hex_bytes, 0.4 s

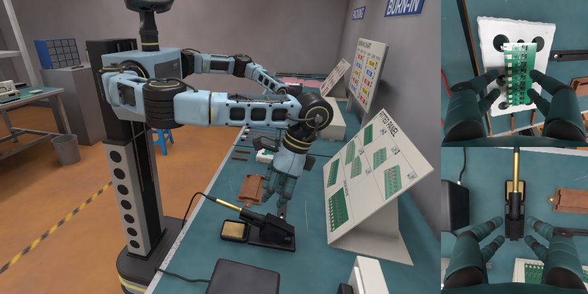R 126 370 494, -26 96 5, 19 0 98, 35, tips 19 -26 131, 19 25 131, -19 25 131, -19 -25 131. L 260 473 957, -6 97 -23, -28 -24 -93, 47, tips 19 31 131, 19 -32 131, -19 -32 131, -19 30 131. Base. Camera 523, 0 44 90, 100 1 0

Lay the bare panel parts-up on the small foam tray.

800800800800800800B0F8008008008008008008008008008008008008037DF7ED8237FA7F99018008008008008177FF80081780A800800800800800800
